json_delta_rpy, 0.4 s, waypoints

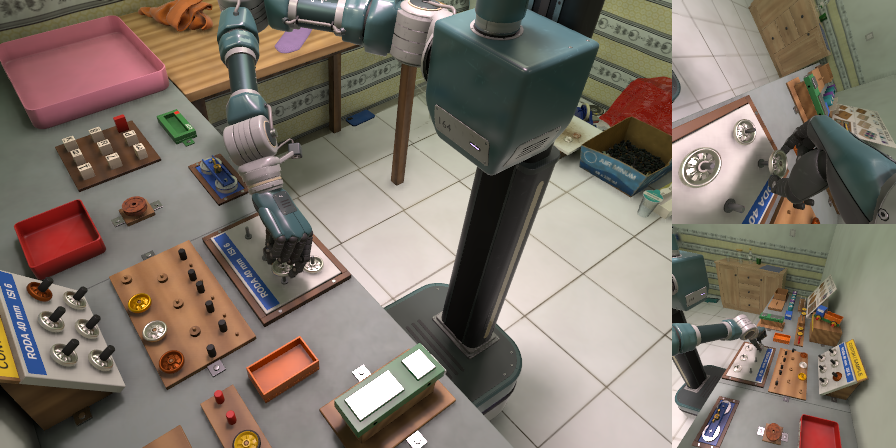R 443 -25 61, 35 14 -93, -33 94 2, 21, tips 15 21 124, 15 69 125, 7 45 62, -10 42 56, -22 41 51. Base. Camera 680 524 765, -37 -59 -71, -84 54 0

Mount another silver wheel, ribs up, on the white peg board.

{"arm": {"position": {"x": 0.3, "y": 0.5, "z": -2.3}, "rotation": {"roll": -0.2, "pitch": 0.3, "yaw": 0.3}, "grip": 0.06, "thumb": {"thumb_x": 1.1, "thumb_y": 17.7, "thumb_z": -3.9}, "index": {"index_x": 2.5, "index_y": -17.7, "index_z": -4.9}, "middle": {"middle_x": 0.0, "middle_y": 0.1, "middle_z": 0.0}, "ring": {"ring_x": -0.3, "ring_y": 0.3, "ring_z": -0.2}, "little": {"little_x": 0.4, "little_y": 0.0, "little_z": -0.1}}, "base": {"forward": 0.0, "left": -0.1, "turn_left": 0.0}}
